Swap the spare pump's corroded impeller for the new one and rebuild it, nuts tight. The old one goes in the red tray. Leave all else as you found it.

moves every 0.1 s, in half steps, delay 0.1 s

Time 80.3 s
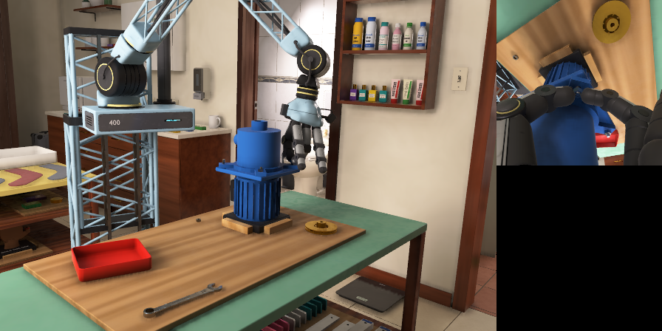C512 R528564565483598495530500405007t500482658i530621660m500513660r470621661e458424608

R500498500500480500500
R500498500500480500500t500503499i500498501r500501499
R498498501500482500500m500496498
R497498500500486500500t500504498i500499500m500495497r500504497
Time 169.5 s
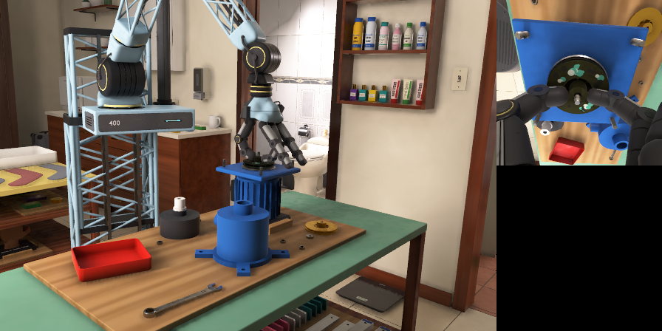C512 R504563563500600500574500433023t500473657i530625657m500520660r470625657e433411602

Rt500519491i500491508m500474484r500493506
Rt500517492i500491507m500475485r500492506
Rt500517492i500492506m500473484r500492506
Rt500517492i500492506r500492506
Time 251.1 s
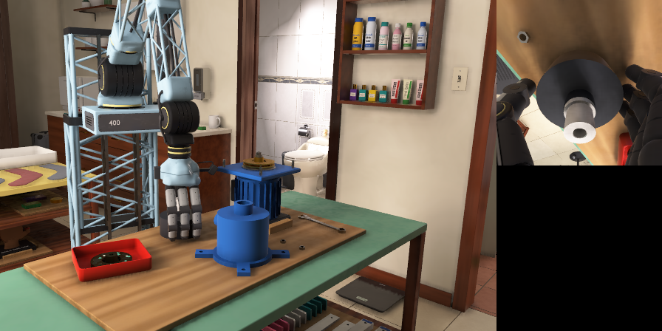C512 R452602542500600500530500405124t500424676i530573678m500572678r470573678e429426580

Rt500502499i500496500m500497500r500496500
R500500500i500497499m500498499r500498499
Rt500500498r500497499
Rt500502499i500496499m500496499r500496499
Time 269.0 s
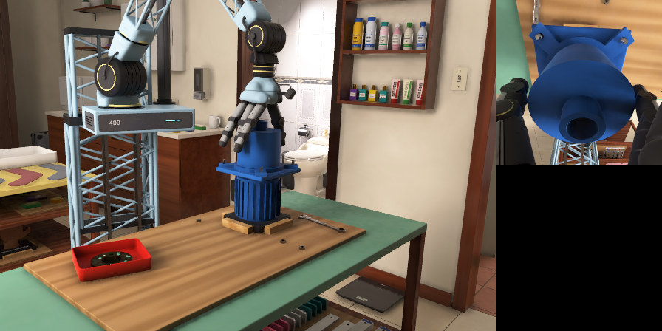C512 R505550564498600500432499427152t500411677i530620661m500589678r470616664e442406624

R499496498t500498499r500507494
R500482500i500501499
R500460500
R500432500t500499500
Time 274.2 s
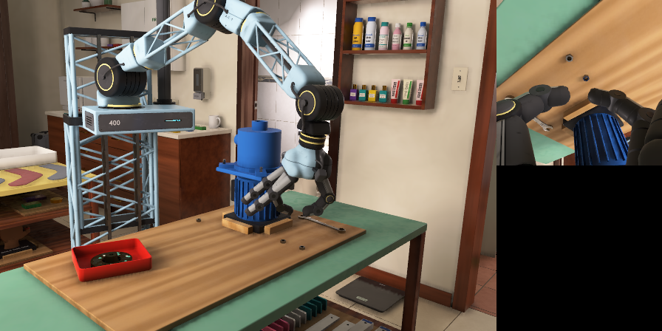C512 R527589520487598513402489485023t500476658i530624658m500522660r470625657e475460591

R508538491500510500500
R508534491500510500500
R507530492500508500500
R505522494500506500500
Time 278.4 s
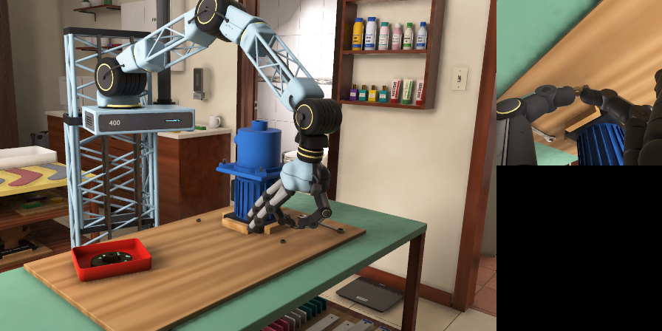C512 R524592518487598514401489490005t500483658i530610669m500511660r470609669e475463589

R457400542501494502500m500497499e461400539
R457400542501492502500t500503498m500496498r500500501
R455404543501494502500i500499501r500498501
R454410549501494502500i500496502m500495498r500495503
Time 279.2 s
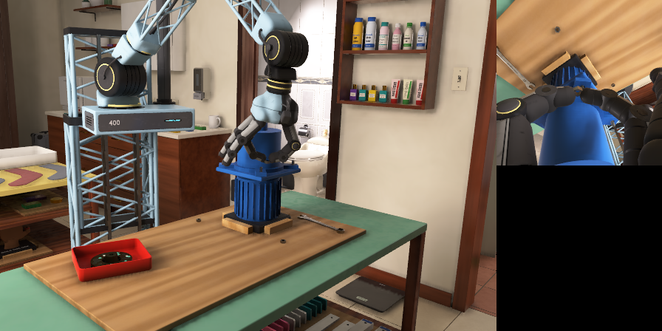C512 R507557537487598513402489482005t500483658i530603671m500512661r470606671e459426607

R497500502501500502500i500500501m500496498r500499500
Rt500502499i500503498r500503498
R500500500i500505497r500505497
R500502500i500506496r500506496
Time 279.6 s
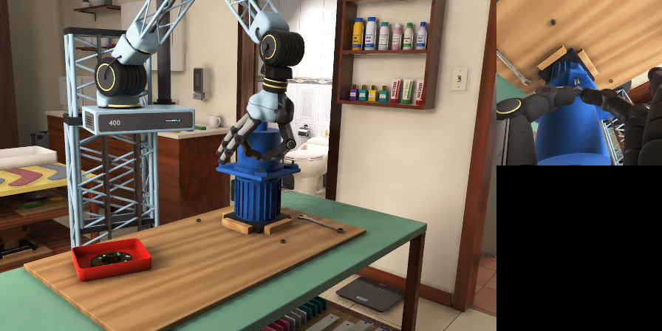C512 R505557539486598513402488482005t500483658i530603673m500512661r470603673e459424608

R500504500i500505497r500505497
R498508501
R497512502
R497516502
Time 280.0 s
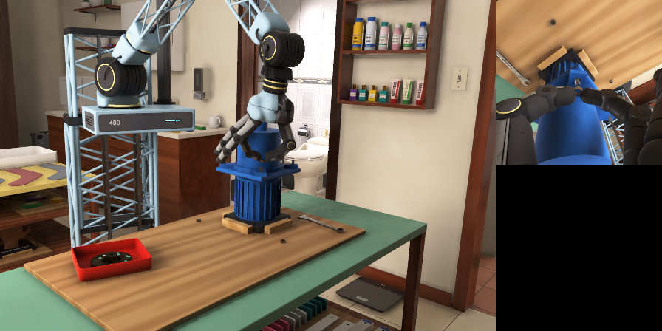C512 R505558539486598513402488482005t500483658i530609669m500512661r470609669e459425608

R497516502
R498514501
R498512501i500501499r500501499
R500512500
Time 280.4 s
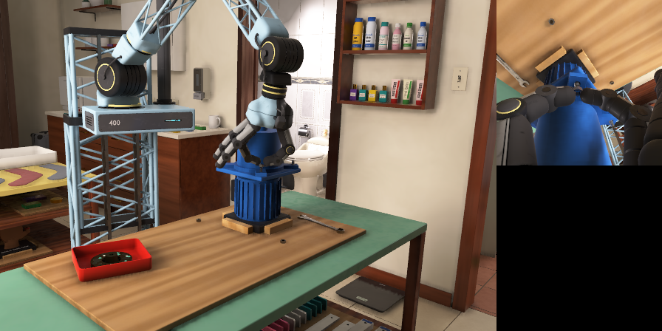C512 R504561540486598513402488482005t500483658i530609669m500512661r470609668e460426607

R500510500
R500508500
hold
hold
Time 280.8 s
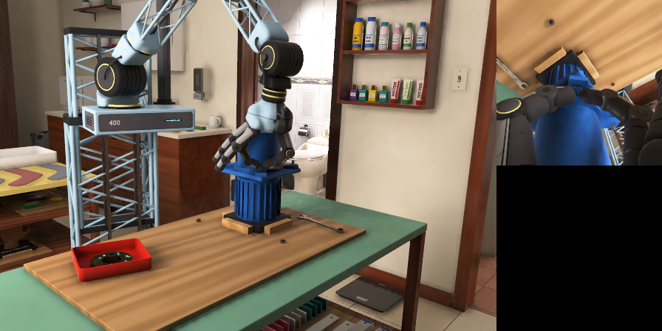C512 R504563540486598513402488482005t500483658i530610668m500512661r470610668e460426607

R500502500t500501499m500498499
Rt500500501m500499500
Rt500499500m500501500
hold
Rt500498500m500502500
Rt500498500m500502500
Rt500497500m500504501
Rt500498500m500503500
Rt500499500i500507496m500503500r500506496
Rt500501500i500510493r500510493
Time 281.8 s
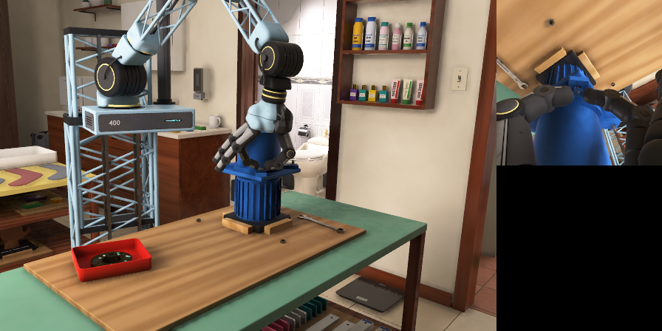C512 R504564540486598513402488482012t500480658i530610668m500516661r470610668e460427607

R498498504508500497500t500501500i500511492r500511492
R497496512520502493500i500506494r500509493
R496496515526502491500i500505496
R498496514526500491500i500505496r500503497
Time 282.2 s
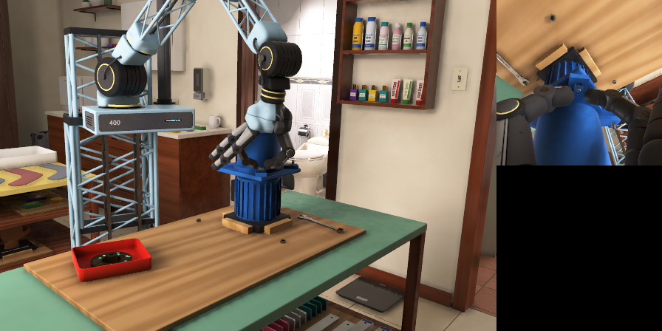C512 R504563541488597519402491482013t500481658i530619662m500517661r470621660e459427604

R500496513520500493500
R499498508514500495500i500504496r500501499
R494504505508500497500
R487510502
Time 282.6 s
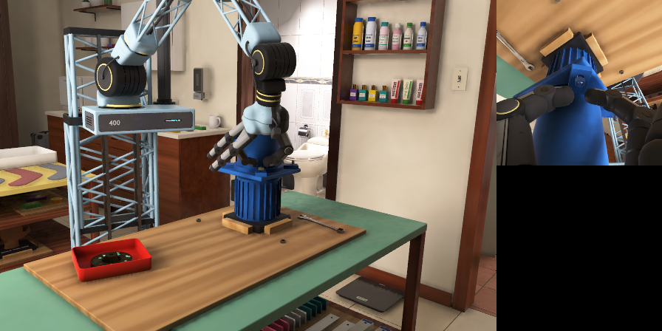C512 R504562544493594532402499481013t500481658i530623658m500517661r470624657e456428598

R485510494
R492506479
R498502467
R497502460
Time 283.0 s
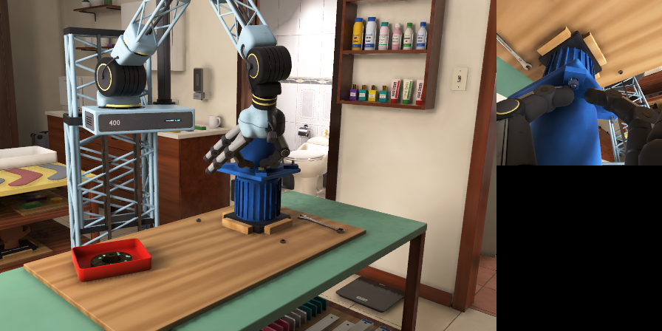C512 R502564543493594534402500481013t500480658i530624657m500517661r470625657e455429596

R505502466
R525504487t500504499
R532502509t500505498
R520500527t500502499
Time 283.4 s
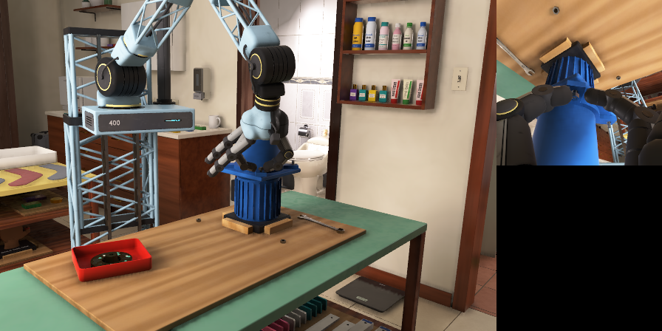C512 R504564537493594534402500481014t500479659i530624657m500517661r470624657e456433593

R503498535
R504500542m500496499
R494500532m500495498
R474502515m500494498
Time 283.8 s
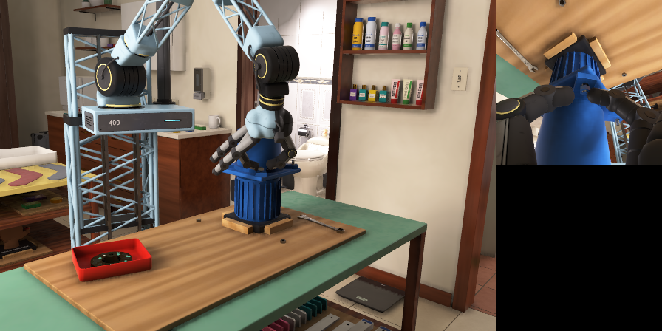C512 R506564543493594534402500481016t500481658i530624657m500521662r470624657e457431596

R464500489
R478498474m500499500
R497500465m500501500
R497504460
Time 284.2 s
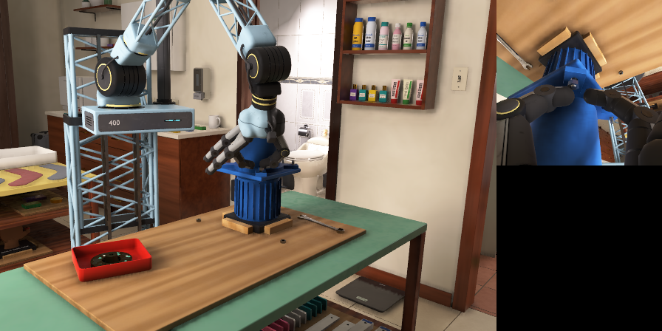C512 R502564543494594534402500481012t500481658i530624657m500516660r470624657e455429597

R505504464500502500500
R524504485
R530502510t500505498
R520500527t500502499
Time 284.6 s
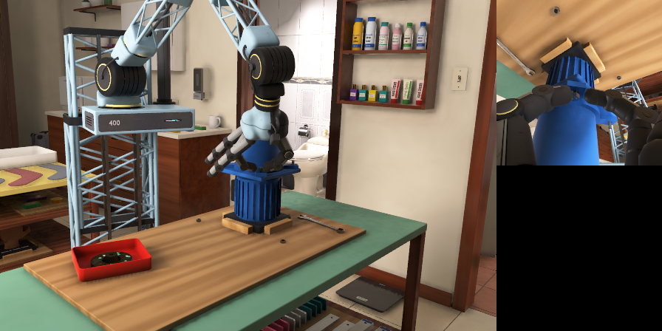C512 R504564537494594534402500482014t500480658i530624657m500517660r470624657e456433593

R505498536
R504500542t500499500
R494502532m500495499
R474502512m500494499
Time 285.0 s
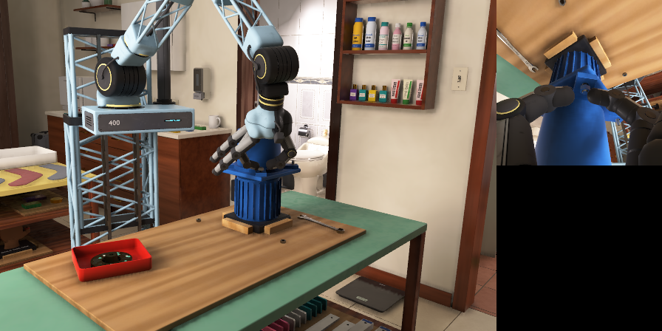C512 R506564543494594534402500482016t500481658i530624657m500521661r470624657e457431597

R464500489m500497499
R478498474m500499500
R497500465m500501500
R500502460t500501500
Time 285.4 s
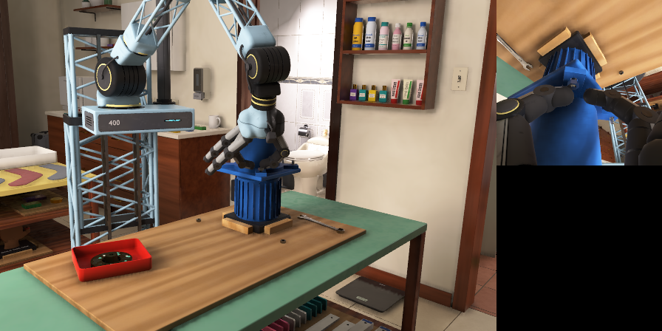C512 R502564543494594534402500482012t500480658i530624657m500516660r470624657e455429596

R506502468
R523504488t500504499
R532502509t500505498
R520500527t500502499
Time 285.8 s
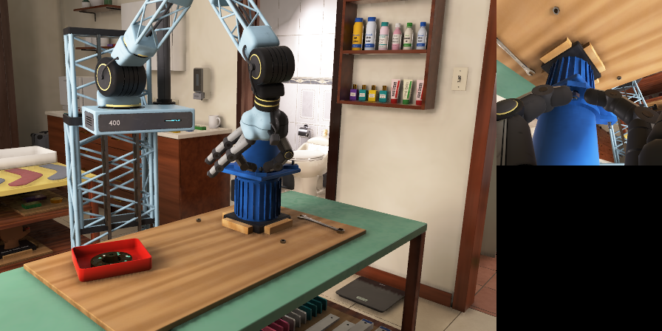C512 R504564537494594534402500482014t500479658i530624657m500517660r470624657e456433593

R505498536
R502500543
R495502534t500499500m500495499
R475504514m500495499
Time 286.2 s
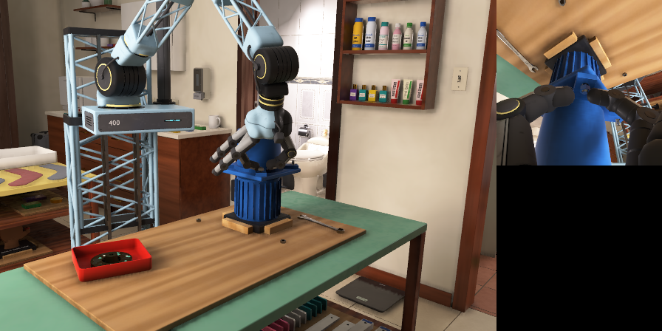C512 R506564543494594534402500482016t500481657i530624657m500521661r470624657e457431597

R464500489
R477498472m500499500
R497500465m500501500
R500502460
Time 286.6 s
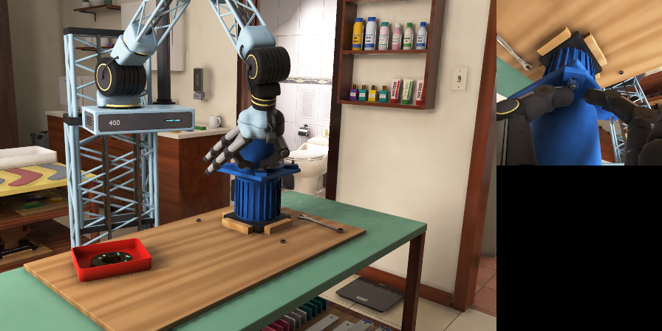C512 R502564543494594534402500482012t500480658i530624657m500516660r470624657e455429596

R506502468t500502500
R523504488t500504499
R532502509
R520500527
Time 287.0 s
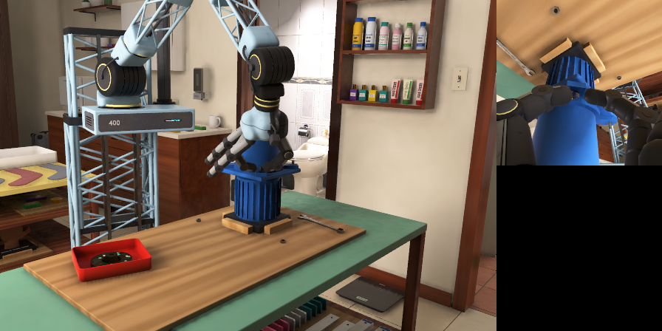C512 R504565537494594534402500482014t500479658i530624657m500517660r470624657e456433593

R505500536t500501500
R504500542m500496499
R495500534m500495499
R474502515t500499500m500494499
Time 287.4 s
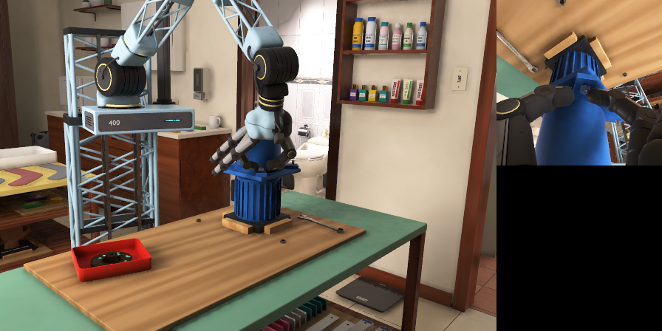C512 R506564543494594534402500482016t500481658i530624657m500521661r470624657e457431597

R464500489m500497499
R479498471m500499500
R497500465m500501500
R499502461t500501500
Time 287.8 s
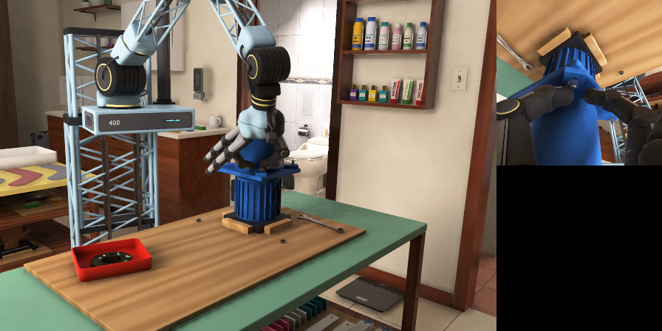C512 R502564543494594534402500482012t500480658i530624657m500516660r470624657e455429597

R505504466
R523504488t500504499
R532504509t500505498
R521500529t500502499
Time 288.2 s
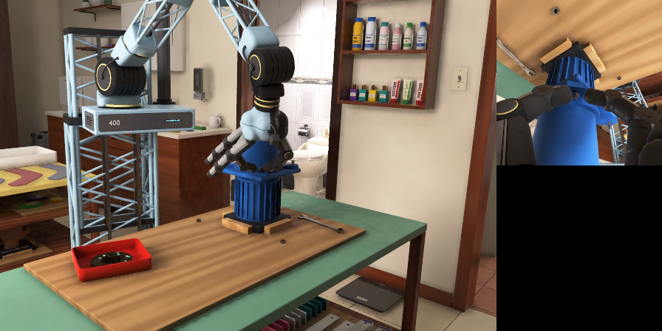C512 R504565537494594534402500482014t500480659i530624657m500517660r470624657e457433593

R505500536
R504500542t500499500m500496499
R503496538m500495499
R500490527m500494498
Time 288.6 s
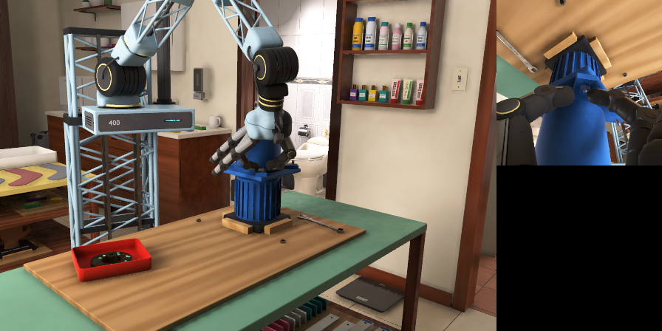C512 R506564543494594534402500482016t500481658i530624657m500521661r470624657e457431597

R494488512m500497499
R494492502m500499500
Rm500501500
hold
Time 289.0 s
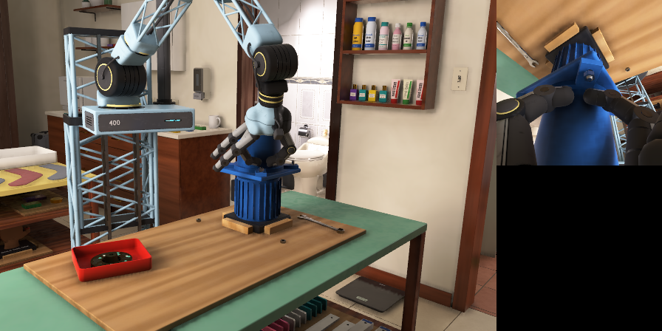C512 R506563547494594534402500482011t500481658i530624657m500516660r470624657e456428599

Rm500501500
R489502496
R472510486
R469512475
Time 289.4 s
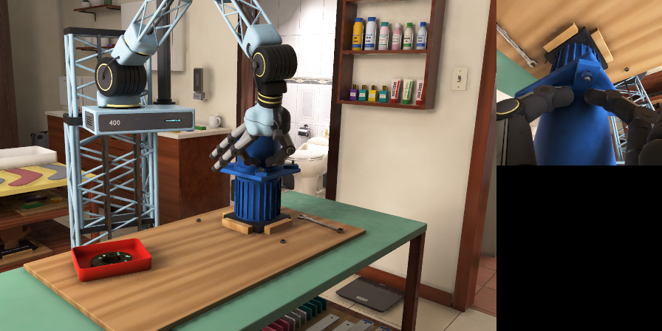C512 R505563546494594534402500481013t500481658i530624657m500517660r470624657e456428599

R485508469
R499502466
R499500461t500501500
R505502466t500503499
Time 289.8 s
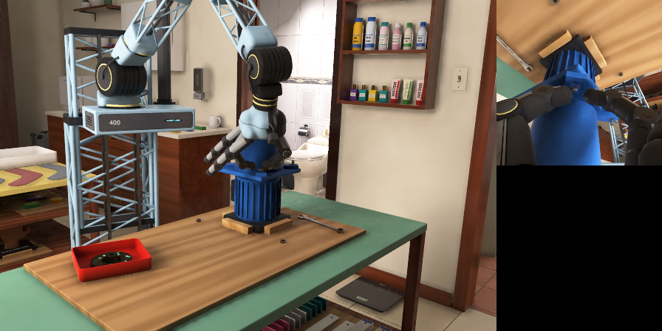C512 R503564540494594534402500481015t500478659i530624657m500517660r470624657e455430596

R523504488
R533504511t500506498
R520500527t500502499
R503498535
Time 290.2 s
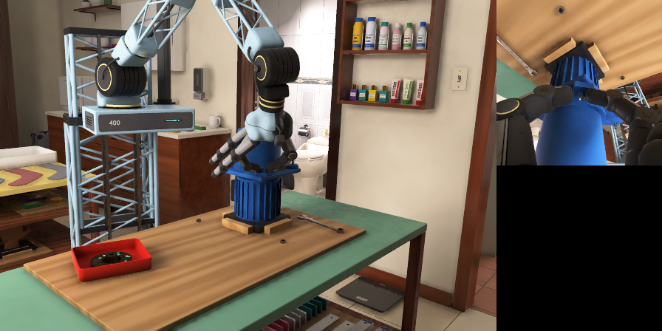C512 R506565538493594534402500482015t500481658i530624657m500520661r470624657e457434594

R503500540500500500500
R495502534m500495499
R474502512
R463500487
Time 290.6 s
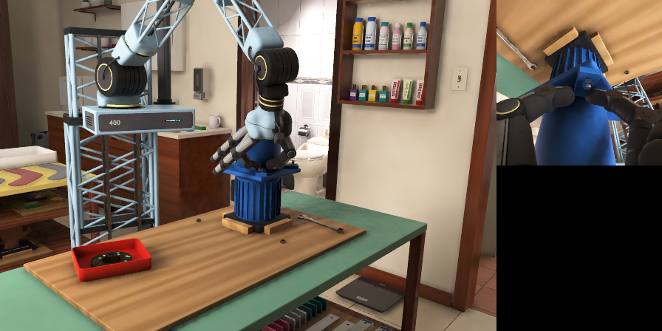C512 R506565545493594534402500481012t500481657i530624657m500517660r470624657e457430598

R478498474m500500501
R498500467m500501500
R500502460
R505502464
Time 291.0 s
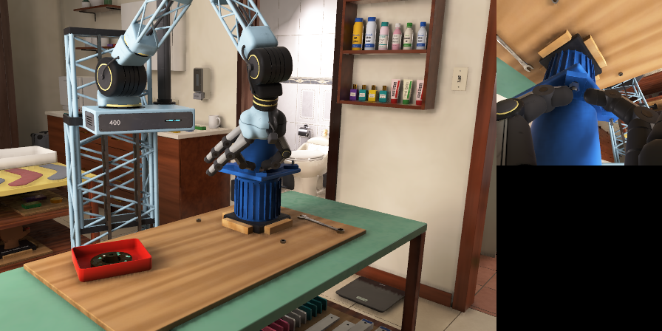C512 R503564541493594534402500481014t500479658i530624657m500516660r470624657e456430596

R521504485t500503499
R529502509t500504498
R521500529
R505498536t500501500
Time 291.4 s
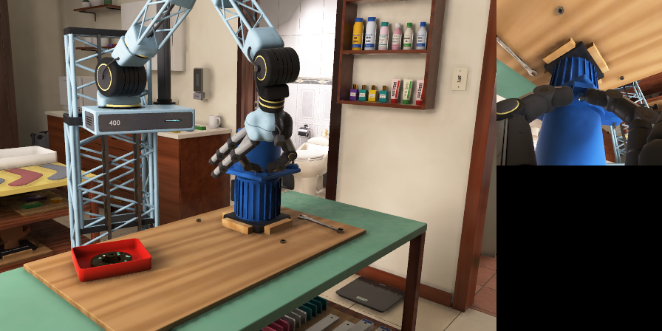C512 R506565538493594534402499481015t500481658i530624657m500519660r470624657e458434594

R504500542
R494502532m500496499
R474502512m500495499
R463500487m500498500
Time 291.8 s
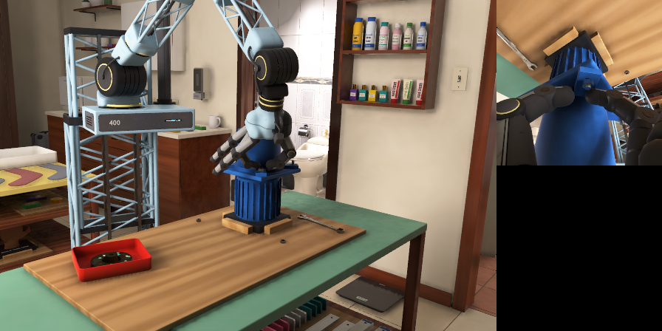C512 R506565545493594534402500481013t500481658i530624657m500517660r470624657e457430598

R477498472
R488504464m500501500
R491506457t500508496m500501500
R499504466t500509496
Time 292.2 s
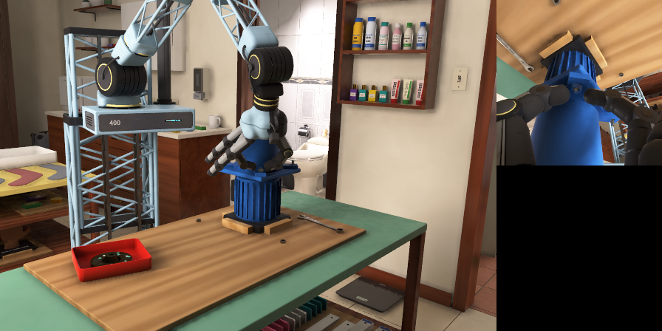C512 R503564540494594534402500481018t500475661i530624657m500516660r470624657e456430596

R519502486t500510495
R526502508t500511495
R517502527
R505500536t500500501
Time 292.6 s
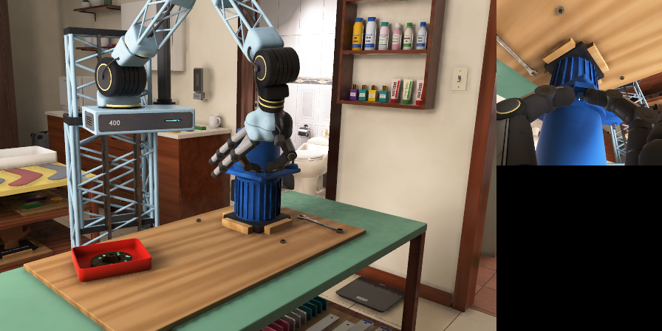C512 R506565538493594534402500481012t500483656i530624657m500519660r470624657e458434594

R504500542t500497502
R495500534t500496502m500496500
R475502514m500496499
R466500488
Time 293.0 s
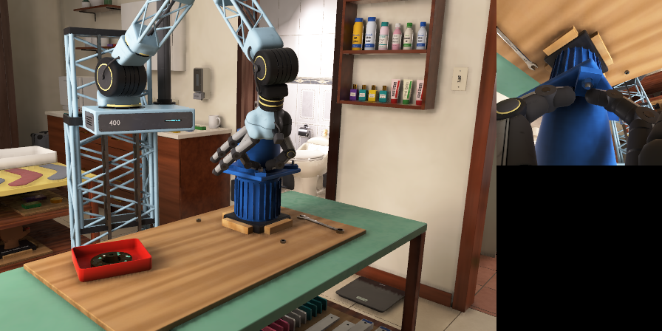C512 R506565545493594534402500481012t500482658i530624657m500517660r470624657e457430598

R476500471
R487504462t500505498m500501500
R491504457t500508497
R499504466t500509496
